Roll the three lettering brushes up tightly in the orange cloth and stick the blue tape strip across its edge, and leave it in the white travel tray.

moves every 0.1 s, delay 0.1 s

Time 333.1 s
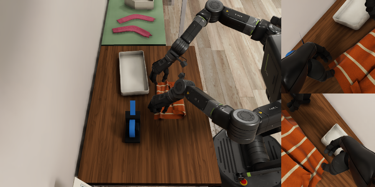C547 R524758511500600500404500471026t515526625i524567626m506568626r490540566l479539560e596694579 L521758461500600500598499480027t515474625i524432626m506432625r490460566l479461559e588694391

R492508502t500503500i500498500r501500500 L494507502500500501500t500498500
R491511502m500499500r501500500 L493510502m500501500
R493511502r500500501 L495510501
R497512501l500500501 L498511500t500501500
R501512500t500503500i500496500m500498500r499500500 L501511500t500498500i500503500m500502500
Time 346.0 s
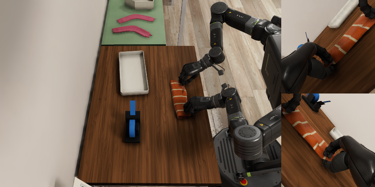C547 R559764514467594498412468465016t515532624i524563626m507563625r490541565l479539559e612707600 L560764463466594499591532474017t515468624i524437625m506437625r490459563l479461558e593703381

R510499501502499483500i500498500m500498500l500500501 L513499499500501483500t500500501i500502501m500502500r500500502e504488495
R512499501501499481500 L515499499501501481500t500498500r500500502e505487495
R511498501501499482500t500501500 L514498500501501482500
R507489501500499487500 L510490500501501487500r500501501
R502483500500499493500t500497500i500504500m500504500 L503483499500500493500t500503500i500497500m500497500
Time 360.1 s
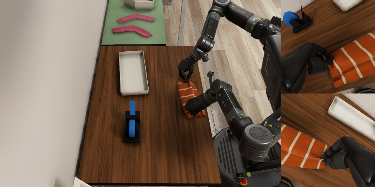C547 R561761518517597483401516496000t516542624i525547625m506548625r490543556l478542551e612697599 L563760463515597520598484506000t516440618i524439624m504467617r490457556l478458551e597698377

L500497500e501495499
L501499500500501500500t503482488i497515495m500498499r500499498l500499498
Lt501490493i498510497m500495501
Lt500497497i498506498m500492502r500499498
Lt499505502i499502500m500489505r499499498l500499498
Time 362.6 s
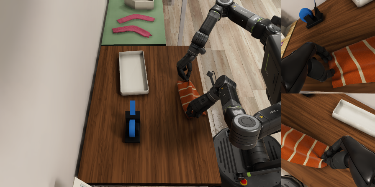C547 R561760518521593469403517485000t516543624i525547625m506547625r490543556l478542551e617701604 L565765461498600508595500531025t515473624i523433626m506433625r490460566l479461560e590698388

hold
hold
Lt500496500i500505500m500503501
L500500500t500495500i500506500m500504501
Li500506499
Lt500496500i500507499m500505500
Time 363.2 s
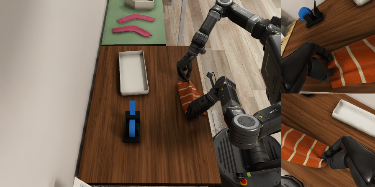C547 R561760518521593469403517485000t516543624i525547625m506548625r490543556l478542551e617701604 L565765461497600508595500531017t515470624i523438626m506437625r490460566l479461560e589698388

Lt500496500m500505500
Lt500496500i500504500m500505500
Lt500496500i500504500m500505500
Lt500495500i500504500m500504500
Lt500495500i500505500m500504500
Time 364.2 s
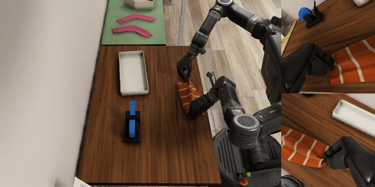C547 R561760518521593468403517485000t516543624i525547625m506548625r490543556l478542551e617701604 L565765461497600509595500531000t515462626i525449626m507449626r490460566l479461560e590698388

Lt503467485i494516493m498514491r500500498l500500497
Lt506453472i491523488m497521485r500500497l501500497
Lt506452470i490524487m497521485
Li490523488m497520487r500500497l501499498
L500501499r500500497l501500498
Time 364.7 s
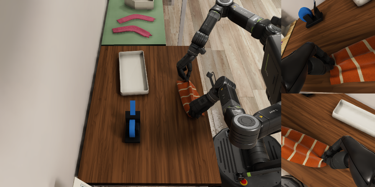C547 R561760518521593469403517485000t516543624i525547625m506548625r490543556l478542551e617701604 L565765461497600509595500531000t516459625i525451625m506453624r490460563l479460556e589698388

Ll500500498
Lr500500497l500500498
L500501499l500500498
Lr500499497l500499498
Ll500499498
hold
Lr500499499l500499499
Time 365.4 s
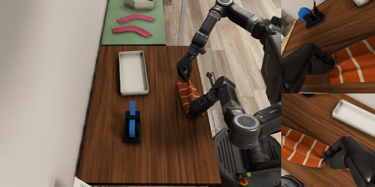C547 R561760518521593468403517485000t516543624i525548625m506548625r490543556l478542551e617701604 L564765461497600509595500531000t516460625i525451625m506453624r490459557l478459552e590698388

Ll500499499
Lr500499499
L500500500500501499500r499499499
L499497500503505497500
L498494500505509494500r499499499
L497492500506511493500r500499499
L497491500506512493500
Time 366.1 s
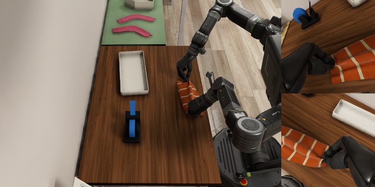C547 R561760518521593469403517485000t516543624i525547625m506548625r490543556l478542551e617701604 L564763462506599514598491520000t516459625i525451625m506455624r490458556l478458551e593697382

L497490500507512494500t506453471
L498491501506510495500
L499494500503506497500
L500497500501502499500t506453471
L501499500
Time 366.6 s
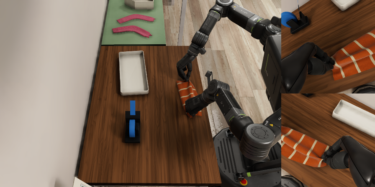C547 R561760518521593469403517485000t516543624i525547625m506548625r490543556l478542551e617701604 L563760462516597520598483505000t516459625i525451625m506455624r490457556l478458551e597697377

hold
hold
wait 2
R497494498504501495500 L497495499503502494500
R493490497507501491500 L493490499506504489500
R491488497507501490500 L490488499506504487500e502495499
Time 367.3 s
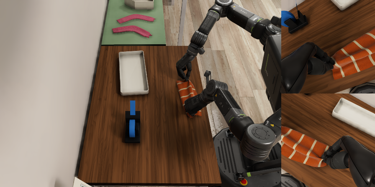C547 R560758518527592473404524487000t516543624i525548625m506548625r490543556l478542551e614699601 L562759462524594523597475501000t516459625i525450626m506455624r490457556l478458551e598697376

R491490498506500490500 L490490500505503488500
R492492499503500492500 L490491500503501489500
R493495499501500493500 L490493500501500491500
R492495500501500494500 L493495500500500495500
R493495500501500494500 L498498500500500498500
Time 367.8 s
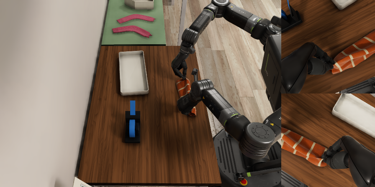C547 R555755518541589478409539489000t516543624i525548625m506547625r490543556l478542551e607696594 L557755462541587526591458498000t516458625i526450626m506455623r490457556l478458551e596696378

R496496499500500496500
hold
hold
hold
hold
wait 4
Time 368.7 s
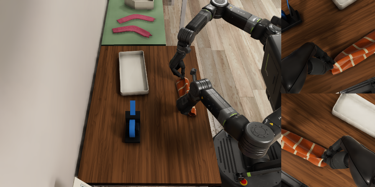C547 R554754517544587478410542489000t516543624i525548625m506547625r490543556l478542551e606696592 L557755462542587526590457498000t516458625i526450626m506455623r490457556l478458551e596696378

R509502501501500508500e508496508 L509501500498501508500
R516505501502499516500e515496515 L516503500497501516500
R520506501502500519500e517499517 L520504501496500519500
R519508501503501519500 L518507501495499518500
R516511500504502519500 L515511501494498518500
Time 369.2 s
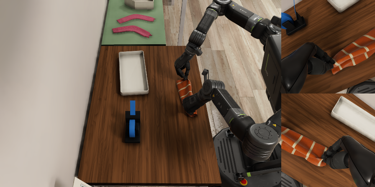C547 R560758518520596481402519491000t516543624i525548625m506547625r490543556l478542551e612695599 L563757462519596521598481499000t517458625i526449626m506455623r490457556l478458551e598696375

R513512500505504517500 L512512500494496517500
R509511499504503512500 L509512500495496512500
R505509499502502507500 L506510499497498507500
R503509499 L503509499
R502507500500500501500t506542473m498480486 L502507500t505455472e498502503
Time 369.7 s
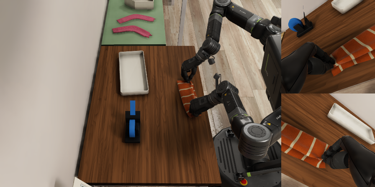C547 R564764518501599486400500496000t516543624i525548625m506547625r490543556l478542551e613699600 L566764462499599514600500504000t517457625i526449626m506455623r490457556l478458551e596699378

R502504500t504529484i495489494m499490492r500499502l500499501 L501504500t503469483i494514494m499506494r500501502l500501501
R503503500t500501497i499507500m501510499r500497504l501498505 L502501500t500498496i499494500m500487500r500502506l501501503
Rt499480500i499523501m501522500r500498508l501497506 L503500500t498519500i499479501m500478502r500503507l501503506
R504503499t499476500i498524500m500525501r500499505l501498507 L503500500t498524500i497478499m500473503r500501507l501502507
Rt499474501i499522499m500522501r500500503 L502500500t498526501i497479498m500478502
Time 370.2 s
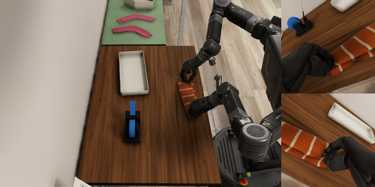C547 R564764518500599485400499495018t515530624i524560624m507566624r490541563l479539557e613700600 L567765462499599514600500504019t515470624i525435626m506436625r490460563l479461556e595699379

R503502501t500490501i499520500m500508501r500500502l500500502 L502500500t499511500i497486497m500490501r500499503
Rt500498501i497515500r500500502l500500501 L502500500t500502500i497492498m500498500r500500502l500500501
R503501500i497511501m500498501r500500502 L503499500i500501500l500500501
R503501500t500502500i498507501m500498500r500500502 L503499500i501505502m500502500
R503502500i499503501 L503499500i502506502
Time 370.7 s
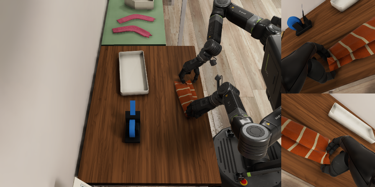C547 R565764518500599485400499495042t515520625i521582624m506573626r490541565l478539559e613700601 L568765462499599514600500504040t515480624i523424624m506426625r490460566l479461560e595699379

R503502501i499499501 L503499500
R503500501i500496501 L503497500
R503489502i500495501 L501487500
R502478504501500500500t500502500i502500501m500497500e506486504 L499476500t500503500i500497500m500497500
R501475513500497506500t500503500i502495500e519489513 L497477501t500508500i500491500m500491500
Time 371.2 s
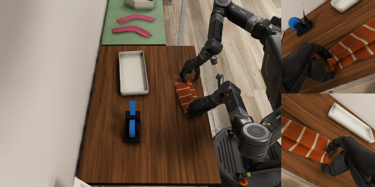C547 R566760519500599486400499495039t515521624i521578625m506572625r490541566l478539559e615698602 L568760462499599514600500504038t515480624i524427626m506427625r490460566l479461560e596697378

R502480523500494511500i502496500 L495485503t500514500i500486500m500486500
R502485532499493514500 L492491506499500500500t500515500i500485500m500485500
R501487535499492516500i501495500 L491495508t500511500
R501489536499491516500i500495500 L493497511498500500500
R501490533499492515500t500503500i500499500m500498500 L495499512497500500500m500498500
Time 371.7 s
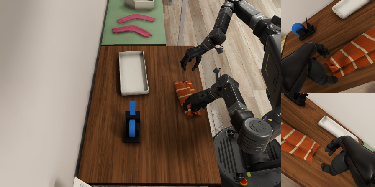C547 R565752535477596483405474482032t515524624i524572625m506570625r490541566l478539559e639702616 L564756465500599512600500504072t515497625i524410626m506410625r490460566l479461560e594694382

R501493521500495510500t500509498i499497499m500495499r500500498l500501498 L496499514496500501500
Rt499500500i500499500m500501500r500499500l501500500 L496499514496500501500e488495522
R500499499500500500500t500498500m500502500 L496499513497500500500e490494522
Rt500495501r500500501l500500501 L496499513497500500500e491495520
L497499514497500500500e491497522
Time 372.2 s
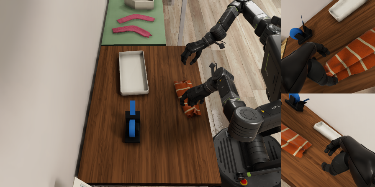C547 R565751540470594482408466478030t515525624i524570625m506570625r490540566l479539559e648704618 L561756473499600506600500505073t515497624i524409626m506409625r490460566l479461560e588691393

L497499514497500500500e492497521
L497499514497500500500
L496498513497500500500
L498499507498500500500
R501499499
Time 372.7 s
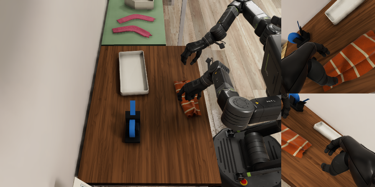C547 R565751540470594482408466478031t515524624i524570625m506570625r490540566l478539559e648704618 L559756480500600500600500504073t515497624i524409626m506409625r490460566l479461560e585690403

L501499499
hold
hold
hold
L498504503500497500500t500495500i500504500m500505500
L495509506500493500500
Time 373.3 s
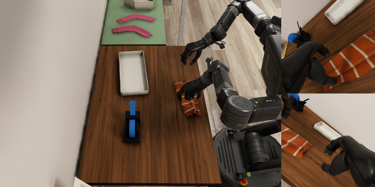C547 R565751540470594482408466478031t515524624i524570625m506570625r490540566l478539559e648704618 L559756480500600500600500505073t515497624i524409626m506409625r490460566l479461560e584691404

L493511507500492500500m500505500
L494510507500493500500t500499500i500499500m500501500
L496510504500496500500t500494500i500502500m500503500r500500498l500500499
L499511501t500499500i500499500m500501500r500500499l501500500
L500510499t500496500i500502500m500503500l500500499
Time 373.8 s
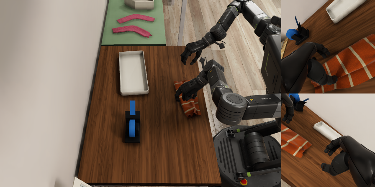C547 R565751540470594482408466478031t515524624i524570625m506570625r490540566l478539559e648704618 L556762483500600500599500516062t515491625i524413626m506415625r490460565l478461559e582695410

L501509499t500502500m500499500r500500501l500500501
L501506500
hold
hold
Lt500498500i500502500m500503500
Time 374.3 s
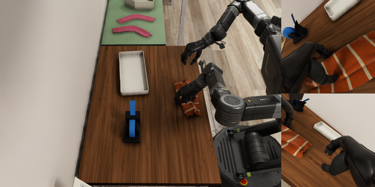C547 R565751540470594482408466478031t515524624i524570625m506570625r490540566l478539559e648704618 L556765483500600500599500516062t515491624i524414626m506415625r490460566l478461560e581697410

Lt500492500i500507500m500509500
Lt500488500i500511500m500512500
Lt500489500i500511500m500512500
Lt500489500i500511500m500505500
Lt500496500i500506500m500505500
Li500505500m500504500
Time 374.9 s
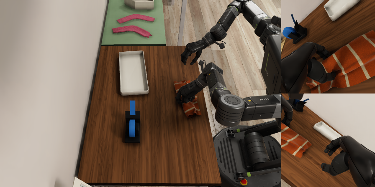C547 R565751540470594482408466478031t515524624i524570625m506570625r490540566l478539559e648704618 L556765484500600500599500516039t514481625i524427626m506427626r490460566l478461560e581697410

Lt501496499i500504499m500503499l501500499
Lt501491498i499507498m500505498r500500497l501500497
hold
Lt501490499r500500497
Lr500500497l501500497
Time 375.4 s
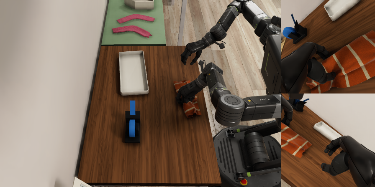C547 R565751540470594482408466478031t515524624i524570625m506570625r490540566l478539559e648704618 L556765483500600500599500516037t515482624i523430625m506430625r490460563l479461557e581697410

hold
L501500499r500500497
Lr500500497l500499498
Lr500499498
Lr500499498
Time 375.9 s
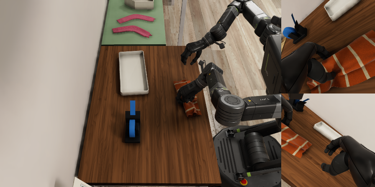C547 R565751540470594482408466478031t515524624i524570625m506570625r490540566l478539559e648704618 L556765483500600500599500516036t515481625i523430625m506431625r490460559l479460554e581697410

Ll500499499
Lr499499499
Ll500499499
Lr500499499
Lr500499499
hold
